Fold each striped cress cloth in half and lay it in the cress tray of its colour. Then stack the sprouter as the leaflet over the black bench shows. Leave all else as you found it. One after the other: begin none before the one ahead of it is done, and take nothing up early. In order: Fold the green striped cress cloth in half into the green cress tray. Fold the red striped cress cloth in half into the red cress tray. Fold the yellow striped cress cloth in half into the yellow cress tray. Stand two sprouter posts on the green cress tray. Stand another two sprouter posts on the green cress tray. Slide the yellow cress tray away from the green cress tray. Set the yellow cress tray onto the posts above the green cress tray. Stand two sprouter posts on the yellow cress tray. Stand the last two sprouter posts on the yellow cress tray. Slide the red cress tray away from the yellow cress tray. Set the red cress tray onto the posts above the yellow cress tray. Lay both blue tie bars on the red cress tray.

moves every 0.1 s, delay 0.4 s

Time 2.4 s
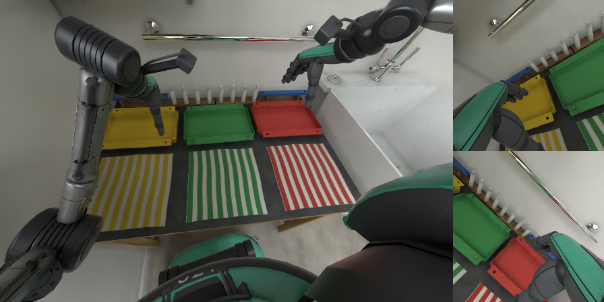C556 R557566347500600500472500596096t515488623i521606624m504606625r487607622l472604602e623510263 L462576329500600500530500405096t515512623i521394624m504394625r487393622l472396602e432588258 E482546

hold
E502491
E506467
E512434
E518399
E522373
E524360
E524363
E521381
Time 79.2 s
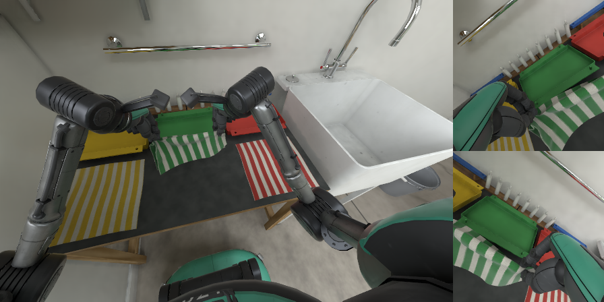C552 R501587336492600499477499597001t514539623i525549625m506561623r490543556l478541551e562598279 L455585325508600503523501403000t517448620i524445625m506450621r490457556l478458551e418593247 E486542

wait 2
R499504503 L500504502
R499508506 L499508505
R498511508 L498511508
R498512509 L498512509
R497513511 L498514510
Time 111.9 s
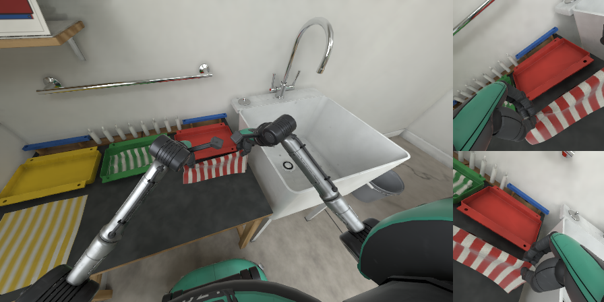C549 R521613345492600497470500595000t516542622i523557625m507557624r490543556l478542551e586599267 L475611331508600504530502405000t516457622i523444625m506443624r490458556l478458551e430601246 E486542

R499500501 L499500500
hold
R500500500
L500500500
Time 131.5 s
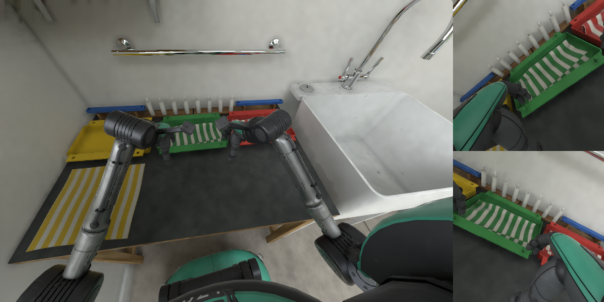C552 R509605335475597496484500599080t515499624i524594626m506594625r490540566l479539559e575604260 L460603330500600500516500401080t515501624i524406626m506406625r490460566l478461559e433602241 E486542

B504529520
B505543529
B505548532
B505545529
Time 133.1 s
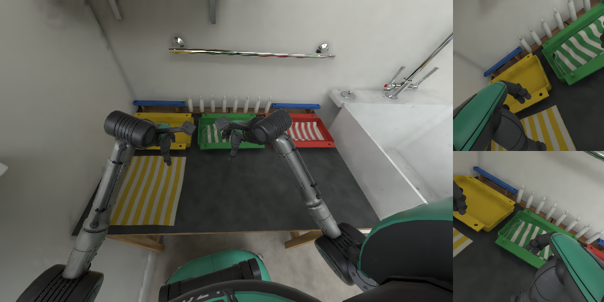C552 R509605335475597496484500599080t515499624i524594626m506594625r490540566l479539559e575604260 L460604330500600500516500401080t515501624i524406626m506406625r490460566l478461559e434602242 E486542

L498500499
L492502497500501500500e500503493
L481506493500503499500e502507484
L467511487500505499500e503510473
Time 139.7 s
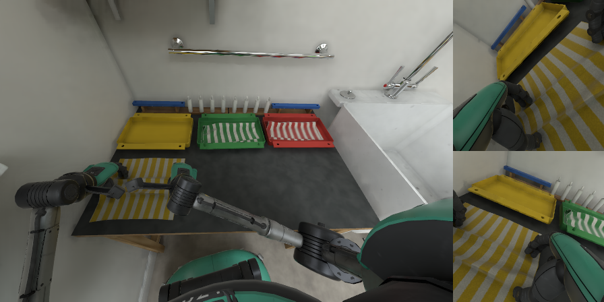C552 R464626310467594502497497600061t515509624i524584625m507585625r490540564l479539559e560606262 L418624309486599503503503400055t514486624i524415626m506415625r490460566l478461560e432606205 E486542

Rt501515499i500492500m499493500r500500497l500500497 Lt501496500i499503500m500503500r500500499l500500499
Rt501518498i499491500m499490499 Lt501491500i499506500m500505500r500500497l500500497
Rt501515498i499491499m499488499r500500497l501500497 Lt502486499i499509500m500507499
Ri500493499m499487499r500500497l501501498 Lt502483498i500510500m500508499r500500497l501500497
Rt500505499i500494499m499487499r500500497l501501498 Lt502482497i500510499m500507499r500500497l501499498
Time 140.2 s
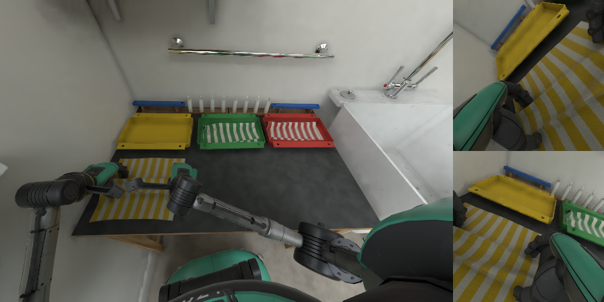C552 R464626310467594502497497600055t515513624i524582625m507585625r490540565l479539559e560606262 L418624309486599502503503400055t514485624i524415625m506415625r490460566l479461560e432606205 E486542

Rt499500500i500497500m500490499r500500497l500500498 Lt502487497i500510499m500506499l501499498
Rt499497501i500500501m500492500r500500497l500500498 Lt500497500m500504500r500500497l500500498
Rt499496501r500500499 Lt500502501l500500498
Rt500494501i501502500m499495500r500500502l500500502 Lt500504502i500507500m500500501r500499497l500500498
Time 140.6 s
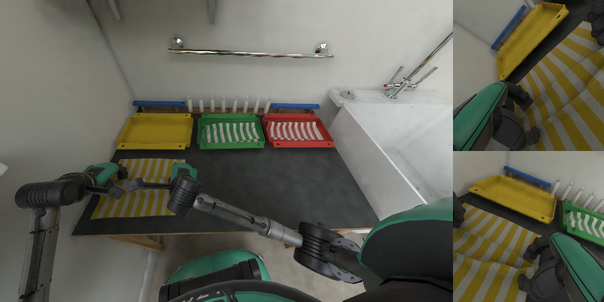C552 R464626310467594502497497600031t516530622i523571624m507580624r490540561l479540555e560606262 L418624309486599503503503400036t515473623i523420626m506424624r490460562l479461556e432606205 E486542

Rt500492501i501504500m499496500r500500504l500499505 Lt500504502i500506500l500499498
Rt500493501m499496500r500499504l500499505 Lt500504502r499498499l500499500
Rr500500502l500500504 Lr499499501l500500501
Rm499495500r500500502l500500502 Lt499504501r500500503l500500503
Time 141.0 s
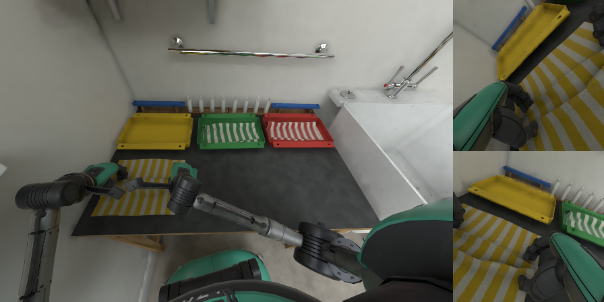C552 R464626310467594502497497600031t515527623i523570625m507578625r491540559l479540553e560606262 L418624309486599504503504400027t516468622i523422625m506429624r490460559l479460554e433606204 E486542

Rm499494500 Lr500501503l500501503
Rt500502500i500498500m499496500r499501503 Lt500503500i500506499m500501500r500501503
Rt500504500i500496500m499495500 Lt500498499i500508499m500503499
Lt500493498i500510499m500505499r500499499l501499499
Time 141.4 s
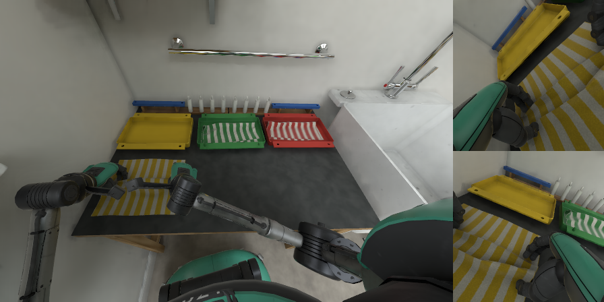C552 R464626310467594502497497600041t515520624i524574625m507578625r491539563l479539559e560606262 L418624309486599504503504400028t516469623i523423626m506428625r490458559l479460553e433606204 E486542

Rt500503500i500496500 Lt501491498i499511499m500505499r500500497l501499498
Rt500503500i500496500 Lr500500497l501499498
Ri500496500 Lt500496499i499511498m500503499r500499497l500500498
Rt500503500i500496500m499500500 Lt500497499i500511498m500503499r500499497l500500498
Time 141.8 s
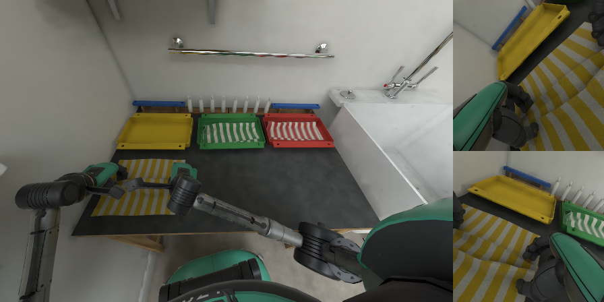C552 R464626310467594502497497600037t515522624i524571625m507578625r490540566l478539560e560606262 L418624309486599504503504400027t516469623i524424625m506430624r490459562l478460556e433606204 E486542

Rt500503500i500496500 Lm500503500
Ri500496500 Lr500499498l500499498
Rt500503500i500496500m500501500 Lt500499500i499509499m500502500
Rt499503500i500495500m500501501 Lt500498500
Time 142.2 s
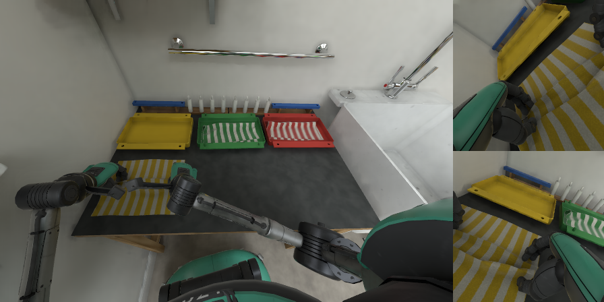C552 R464626310467594502497497600032t515525624i524566625m507578625r490540566l478539560e560606262 L418624309486599504503504400014t516460621i523428625m506435623r490458558l479459553e433606204 E486542

Ri499495500
Rt500503500i499495500 Lt500498500i499509498m500502500
Rt500503500i499494500 Lt500498500i499509498
Ri500493500 Lm500502500
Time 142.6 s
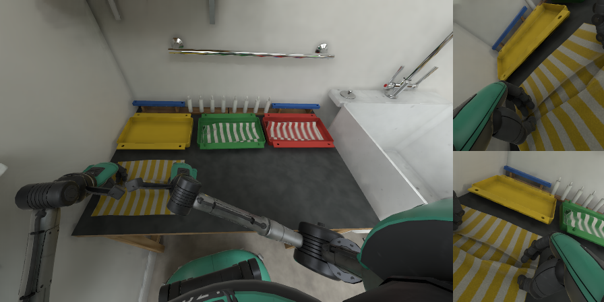C552 R464626310467594502497497600027t516529624i524563625m507580624r490540566l478539560e560606262 L418624309486599504503504400009t516459621i524431625m506437623r490457556l478458551e433606204 E486542

Rt500503500i500493499 Lt500498500i500508499m500502500
Rt500503500i500492499
Rt500503500i500493499 Lt500498500i500509499m500502500
Rt500503500i500494499 Li499509498
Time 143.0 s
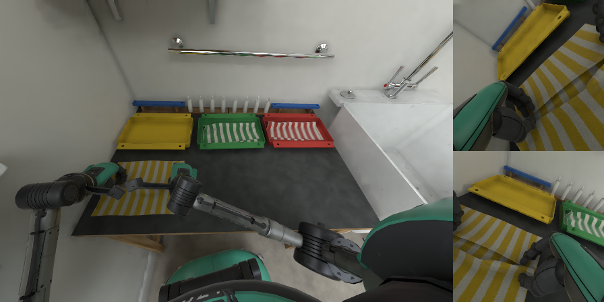C552 R464626310467594502497497600021t515532624i524558626m507580624r490540566l478539560e560606262 L418624309486599504503504400005t517456621i523433625m506439623r490457556l478458551e433606204 E486542

Rt500504500 L500504498t500498500i499509498m500502500
Ri499497499 Lt500498499i499509497m500502499
Rt500505500 Lt500498499i499509498m500502499
Rt500506500
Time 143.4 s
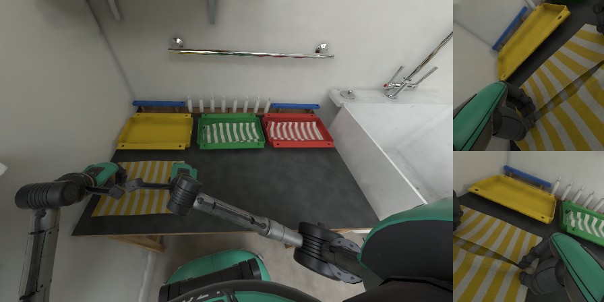C552 R464626310467594502497497600015t515535624i525550626m507580625r490540566l478539560e560606262 L418624309486599504503504400001t517454621i524435626m506441623r490457556l478458551e433606204 E486542

Rt500507499
Rt500509499
Lt500498500m500501500
Rt501509497i498495498m499498500r500500499
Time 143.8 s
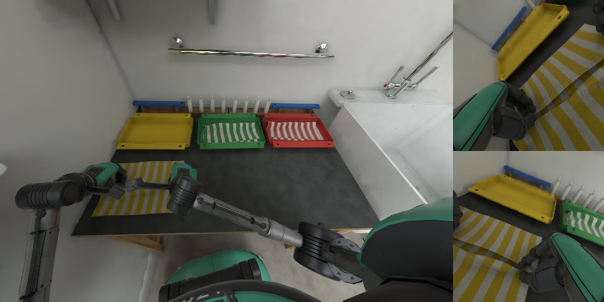C552 R464626310467594502497497600013t515536625i525549625m507580625r490540566l478539560e560606262 L418624309486599504503504400000t517452620i524438625m506443623r490457556l478458551e433606204 E486542

Rt501514495i497492497m499494500r500500497l501500498
Rt502518493i496489496m499492499 Li499507498m500502500
Rr500500497l501501497
Rr500500497 Lt500498499i499507498
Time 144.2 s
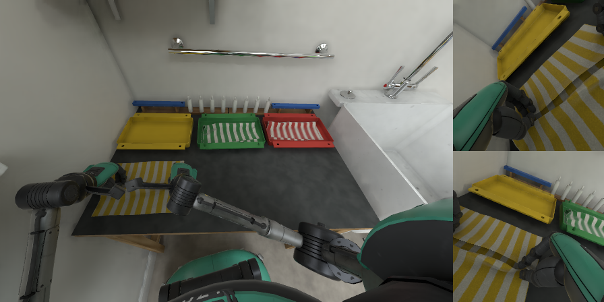C552 R464626310467594502497497600012t515539626i525550626m507580625r490540566l478539560e560606262 L418624309486599504503504400000t517452620i523439625m506443623r490457556l478458551e433606205 E486542

R500503499l501500498 L499503498m500502499
Rr500500497l500500498 Li499507498
Rl500500498
Rr500501497l500500498
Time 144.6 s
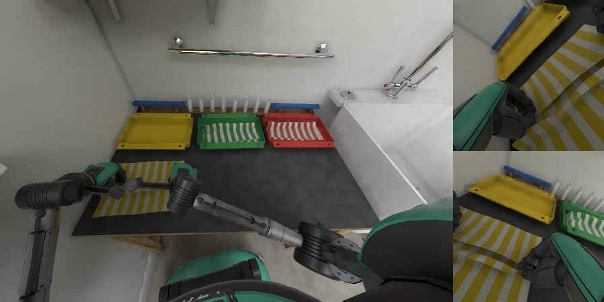C552 R464626310467594502497497600006t513543624i525549625m506577624r490540562l479540556e560606262 L418624309486599504503504400000t517452620i523439625m506444623r490457556l478458551e433606204 E486542

Rr500501497l500501498
R500502499l500501498 L499502498
Rr500501498l500501498
hold
R500502499r500501499l500501499
Rr500502499 L500501499
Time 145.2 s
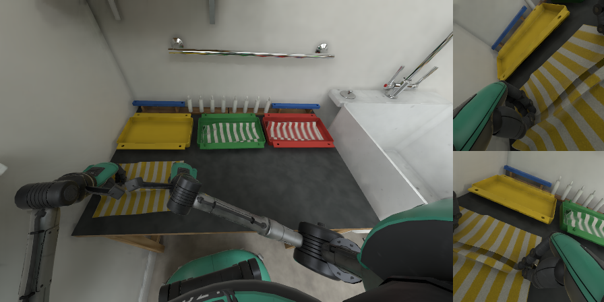C552 R464626310467594501497497600005t513543624i525549625m506576624r490541558l478540553e560606262 L418624309486599503503504400000t517451620i523441625m506444623r490457556l478458551e433606204 E486542

hold
R500501499t504514495
hold
L500500500
R500501499
hold
Lt499502501i500502500m500500501
Rt505513495 Lt499505502i501500500m500498501
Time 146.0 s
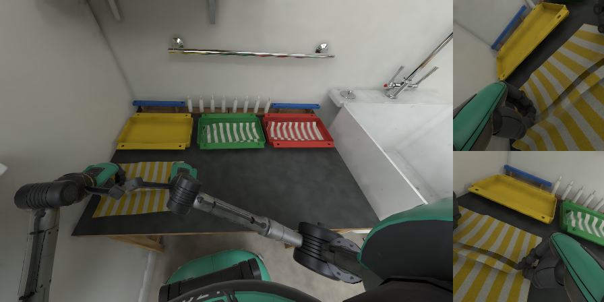C552 R464626309467594501497498600002t512544624i525549625m506574624r490543556l478542551e560606262 L418624308486599503503503400000t517452620i523443624m506445623r490457556l478458551e433606204 E486542

L499500499i500501500r500500501l500500501
hold
Rm500498500 L500500500t500501501
Lr500500501
Ll501501501
Lt500499500m500501500
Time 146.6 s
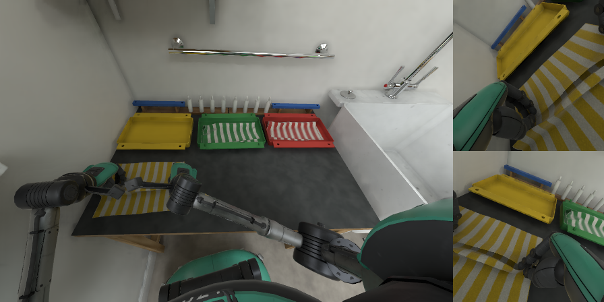C552 R464626309467594501497498600001t511546623i525549625m506574624r490543556l478542551e560606262 L418624308486599503503503400000t516455622i524443625m506443624r490457556l478458551e432606204 E486542

Rt505511496i497492497
R500500500t505504498i498498499m500496500r500499502l500499501 Lt500504500i500499500m500498500r500501502l500500502
Rt504492501i499509501m500493501r500498506l501498505 Lt499510501i500495500m500495501r500502504l500501504
Rt504484501i500514501m500492501r500496507l500499505 Lt499514502i501493501m500493502r500502507l500501503
Rt505484501i500517500m500493500r500498507l501499504 Ll501502503
Rt503489501i500515498m500493500l500500502 L500499500i500496501r500500504l501501503
Rt501496500i499511497m500494499r500501503l500500502 Li500496501m500499500
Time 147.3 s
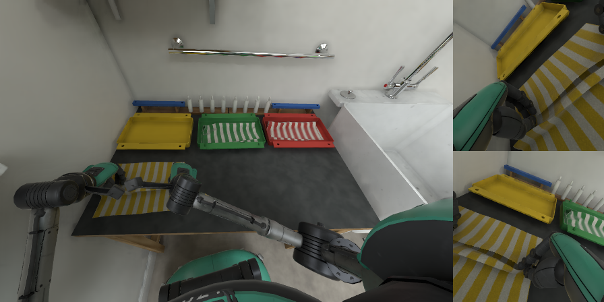C552 R464626309467595501497498600000t511545623i524549625m506572625r490543557l478541552e560606262 L418624308486599503503503400001t516458623i523442625m506442624r490458559l478459554e432606205 E486542

Ri500504499l500500502 L500500500
Ri500498501m500496499 Li500499500l500500501
Rt499500500
Ri500497501l500499501
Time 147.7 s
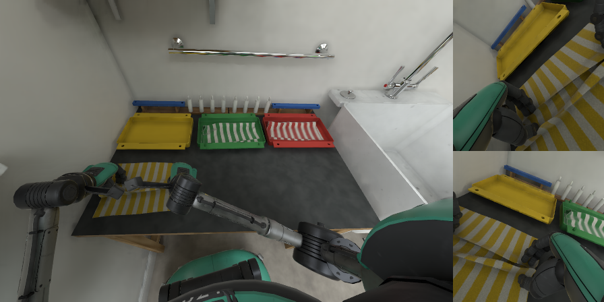C552 R464626310467595501497498600022t515529624i524566625m506566626r490540565l478540557e560606262 L418624308486599503503503400019t515470625i524436625m506436626r490460566l479461558e432606205 E486542

Ri500498500
Li501500500
R500500499l501500500
Rm500499499 L500499500
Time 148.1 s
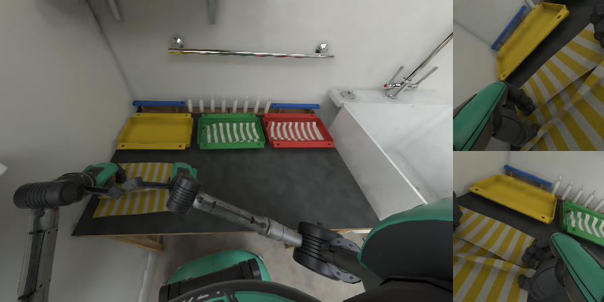C552 R464626309468595501497498600021t515529624i524566625m506563625r490541566l478540559e560606262 L418624308486599503503503400020t515470625i523435626m506436626r490460566l479461559e432606204 E486542

R500499500
R500498500t500497500i500504500m500504499 L500498500t500503500i500498500m500497500
R500496500t500496500i500505500m500507500 L500496500t500505500i499495500m500495500
R500494500m500506501 L500494500
R500492501 L500493500
R500491500 L500492500
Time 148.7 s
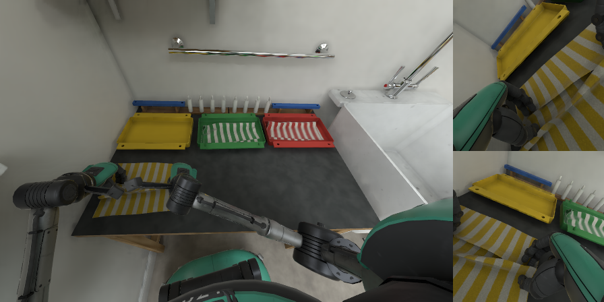C552 R464626309468595501497498600020t515529624i524564625m506563624r490541566l479539559e560606262 L418624308486599502503503400020t515471625i524435625m506436626r490460566l479461559e432606205 E486542

R500492500e499499505 L500492500
R500494500t500497500i500502500m500502500 L500493500t500502500i500499500m500498500
R500497501500497497500 L500496499500500499500t500506500i500494500m500494500
R499498501501494495500 L500498498500500498500
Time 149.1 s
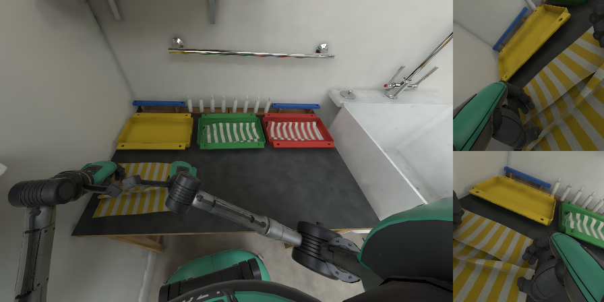C552 R464623309467595501497498600029t515525624i524569625m507569625r490541566l479539559e559605262 L418621308486599503503503400029t515475625i523431625m506431626r490460566l479461559e432606205 E486542

R498499501501491493500 L500500496500500497500
R497500501501490492500 L499500496501500497500
R497499501501489491500 L499500496501500497500
R497499501501489491500 L500500496501500497500
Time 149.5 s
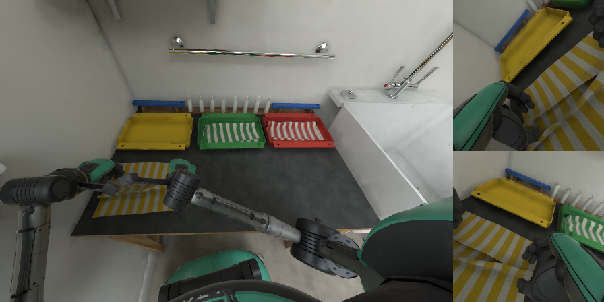C552 R464621309470595500495498600033t515523624i524571625m507571625r490541566l479539559e559605264 L418619308487599503503503400037t515479625i523427626m506427626r490460566l479461559e431606206 E486542

R498499501501490492500 L500500497
R499500501501493494500 L500500497500500498500
R499502500500496497500 L500502498
R499504500 L500504499
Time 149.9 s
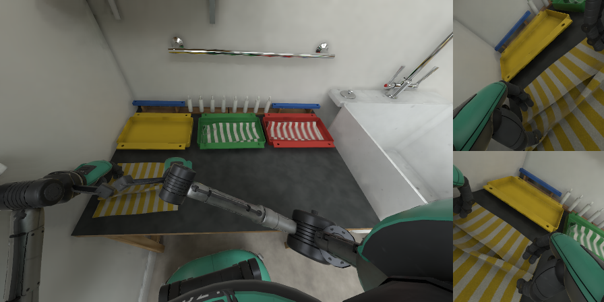C552 R464621310481598498480498598034t515522624i524571625m507571625r490541566l479539559e557603268 L418619307491600504503504400041t515481625i523425625m506425626r490460566l479461559e432606205 E486542

R500505500 L500505500
R500504500 L500504500
R500502500
R500501500
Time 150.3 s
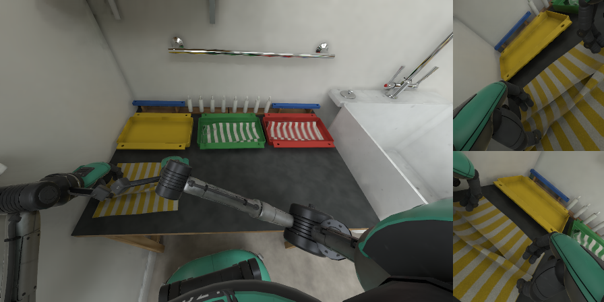C552 R463622310488599497472499596034t515522624i524571625m507571625r490541566l479539559e556602272 L418620306493600504503504400041t515481625i523425625m506425626r490460566l479461559e432606203 E486542

hold
hold
L500500500t500497500i500501500m500501500
R501501500 L500501501t501496500
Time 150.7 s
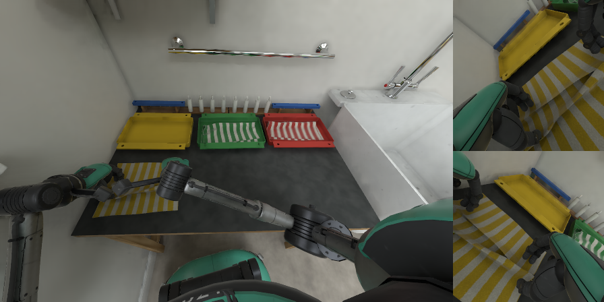C552 R463623310488599497472499596034t515522624i524571625m507571625r490541566l479539559e556602271 L418621306493600504503504400041t515481625i523425625m506425626r490460566l479461559e433606203 E486542

R500502499 L500501501498500500500t501491499i500503500m500504499r500500499l500499499
R500502499 L501501502t500499500m500503500r499500500l500499500
R500502498 L500501502498500500500t500501500i500503500m500502500l500500501
R500503499 L500502501r500500501
R500503499 L500503500499500500500
R500504500 L500505499
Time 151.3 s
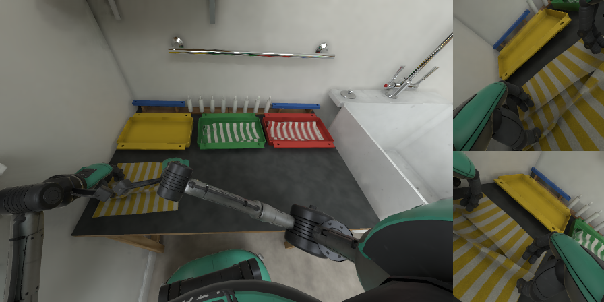C552 R464624310488599497472499596034t515522624i524571625m507571625r490541566l479539559e556602271 L418621306493600503503503400035t515477625i523426625m506427625r490460566l479461559e432606203 E486542

R500505500 L500506500
R500505500 L500506500
R500504500 L500504500
L500504500
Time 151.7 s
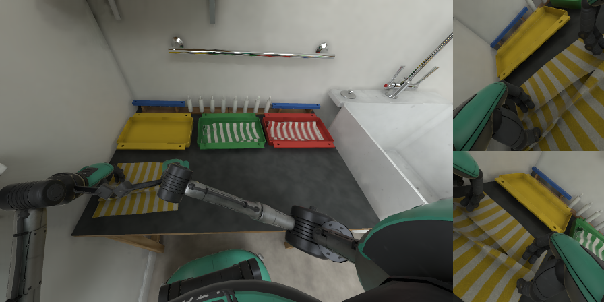C552 R463625310488599497472499596034t515522624i524571625m507571625r490541566l479539559e556602270 L418622306493600501503501400034t515477625i523429625m506429625r490460566l479461560e432606205 E486542

L500504500
hold
Rt501502500i500499500 Lt501496500i500502500m500502500r500500499
Rt501509499i500496499m500496499r500500498l500500499 Lt501490498i500505499m500505499r500500497l500500498
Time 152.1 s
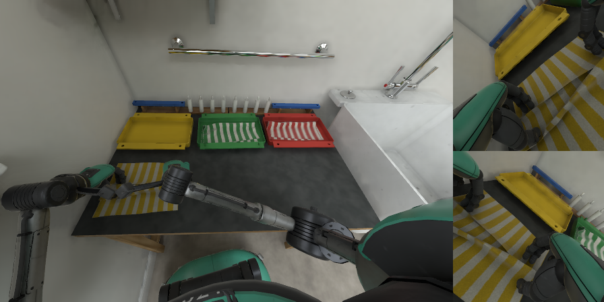C552 R463626310488599497472499596034t515522624i524571625m507571625r490541566l479539559e557603270 L418624306493600501503501400034t515477624i523429625m506429625r490460567l479461560e432606204 E486542

Rt501515497i499493499m499493498r500500497l500500497 Lt502483496i499508498m500508497l501500497
Rt502517496i499493499m499492498 Lr500500497
Rt501513497i499494499m500493499r500500497l501500497 Lt500496499i500506499m500503499r500500497l501499497
Rt500503500i500498500m500496500r500500497 Lt499513503i501499501m500495502r500500502l500500502
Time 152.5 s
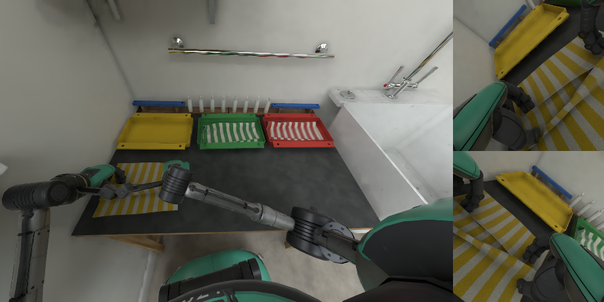C552 R463626310488599498472499596033t515522624i524571625m507571625r490541566l479539559e557603270 L418624307493600500503500400031t515476624i523429626m506430625r490460566l479461560e432606205 E486542

Ri500498500l501501498 Lt498511504i501498501m500495503r500500504
Rr500500497l500500498 Lt499503501i500501500m500499501r500500503
Ri500498500m500496500l500500498 Lt500500501i500502500m500501500r500500501
Rt500504499i500497499m500495499r499500497l500500498 Lt500499500i500505500m500503500
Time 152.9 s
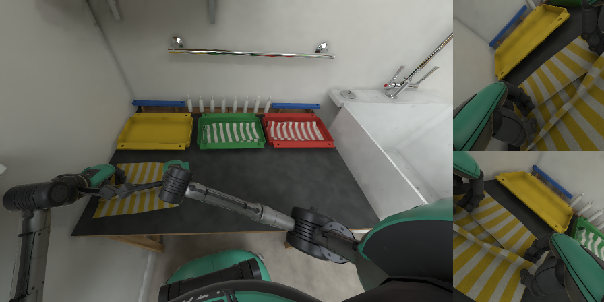C552 R463627310488599497472499596009t516539621i523562624m506565623r491540562l479539556e557603270 L418624307493600501503501400014t516463621i523432625m506436623r490460562l479461556e432606204 E486542

Rr499501498
Rt500502500i500499500m500496500l500501499 Lt500499500i500501500m499500500
Rt500498501i500501501m500498500r500501499l500501499 Lt501491498i500504499m500503499r500500499l500500499
Rt500496502m500499501r500501499 Lt501485496i499507498m500506498r500500497l500500497
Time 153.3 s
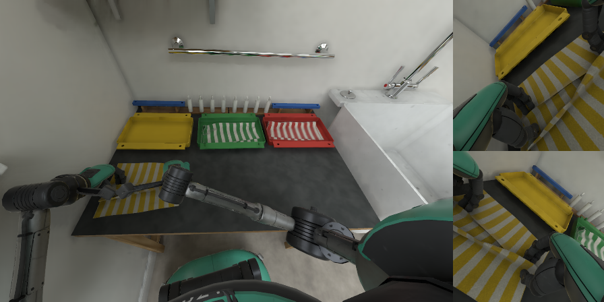C552 R463627310488599498472499596009t516538622i523561624m506564624r491540559l479540553e557603270 L418624307493600501503502400023t515471624i524431625m506433625r490460566l479461559e432606204 E486542

Rt500498501m500498500r500501500l500501500 Lt500501501i500501500m500501501r500500501l500500501
Rt500505498i500497499m500496499l500500501 Lt499502502m500503501
Rt501510496i500494498m499493498r500501500 Lt499503502m500503501l500500502
Rr500501499l500501500 Lt500497500m500505500
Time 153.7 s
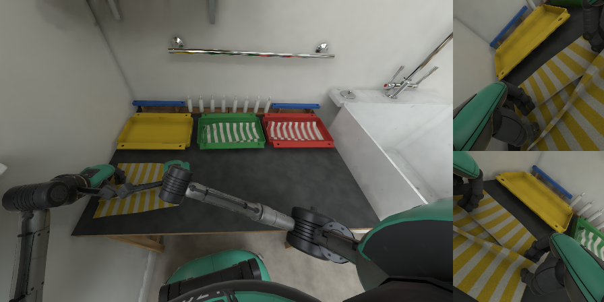C552 R463627310488599498472499596006t516539622i523560624m506561624r490541557l479541552e557603270 L418624307493600502503502400017t516466623i524432625m506436625r490460565l479461559e432606204 E486542

Rl500501499 Lt500496500m500505500
Rt500506498m500496499 Lt500496500m500506500
Lt500496500m500504499
Rt500507498i499496499 Lt500496500m500501499
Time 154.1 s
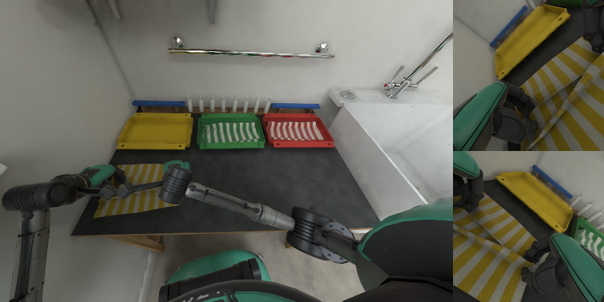C552 R463627310488599497472499596001t516542621i523558623m506558623r490542557l478541552e557603270 L418624307493600501503502400014t515465624i524431626m506440625r490460566l479461560e432606204 E486542

Rm500496499r500501499 Lt500496500i500499500
Ri499495499m500495499 Lt500495500
Lt500494500
Rt500508497
